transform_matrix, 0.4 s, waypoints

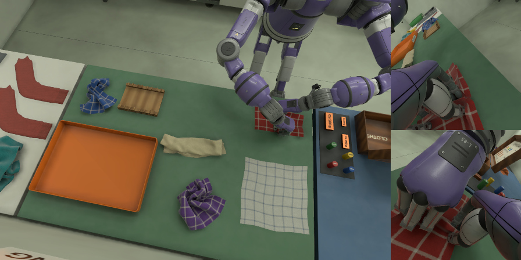R 524 -1 17, 0 0 -100, -4 100 0, 7, tips 15 32 125, 21 55 126, 4 54 125, -12 53 121. L 439 -9 16, 0 -1 -100, -4 100 -1, 14, tips 15 -29 125, 21 -58 126, 4 -58 126, -13 -54 122. Base. Camera 994 -334 971, -37 -5 -93, -19 98 2
right matrix: -0.999 -0.036 -0.001 0.524 -0.036 0.999 -0.004 -0.001 0.002 -0.004 -1.000 0.017; gripper: 0.007; thumb: 0.015 0.032 0.125; index: 0.021 0.055 0.126; middle: 0.004 0.054 0.125; ring: -0.012 0.053 0.121
left matrix: -0.999 -0.040 0.003 0.439 -0.040 0.999 -0.010 -0.009 -0.003 -0.011 -1.000 0.016; gripper: 0.014; thumb: 0.015 -0.029 0.125; index: 0.021 -0.058 0.126; middle: 0.004 -0.058 0.126; ring: -0.013 -0.054 0.122
base: 0.000 0.000 0.000

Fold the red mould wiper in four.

right matrix: -0.999 -0.037 -0.004 0.524 -0.037 0.999 -0.005 -0.002 0.004 -0.005 -1.000 0.013; gripper: 0.000; thumb: 0.015 0.038 0.124; index: 0.021 0.050 0.125; middle: 0.004 0.050 0.126; ring: -0.012 0.047 0.121
left matrix: -0.999 -0.039 0.000 0.438 -0.039 0.999 -0.010 -0.008 0.000 -0.010 -1.000 0.013; gripper: 0.000; thumb: 0.015 -0.033 0.125; index: 0.021 -0.047 0.125; middle: 0.004 -0.049 0.126; ring: -0.013 -0.048 0.122
